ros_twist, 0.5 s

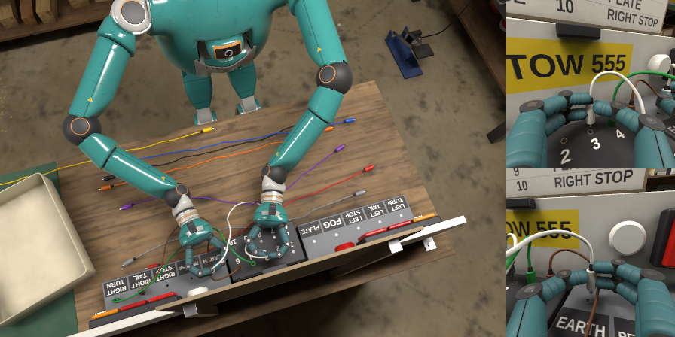R 760 -199 84, 98 20 1, 19 -98 6, 4, tips 0 -10 127, 12 11 130, -12 12 130. L 767 -59 89, 93 -37 -2, -37 -93 -5, 3, tips 0 11 129, 12 -8 130, -12 -11 130. Base. Camera 879 -145 1110, -33 11 -94, 29 96 1

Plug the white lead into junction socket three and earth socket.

right_twist: {linear: {x: -0.002, y: 0.007, z: -0.007}, angular: {x: -0.01, y: 0.00, z: 0.00}}
right_gripper: {position: 0.000}
right_thumb: {thumb_x: 0.000, thumb_y: 0.000, thumb_z: 0.000}
right_index: {index_x: 0.000, index_y: 0.000, index_z: 0.000}
right_middle: {middle_x: 0.000, middle_y: 0.000, middle_z: 0.000}
left_twist: {linear: {x: 0.003, y: -0.001, z: -0.010}, angular: {x: -0.03, y: 0.00, z: 0.00}}
left_gripper: {position: 0.000}
left_thumb: {thumb_x: 0.000, thumb_y: 0.000, thumb_z: 0.000}
left_index: {index_x: 0.000, index_y: 0.000, index_z: 0.000}
left_middle: {middle_x: 0.000, middle_y: 0.000, middle_z: 0.000}
cmd_vel: {linear: {x: 0.000, y: 0.000}, angular: {z: 0.000}}
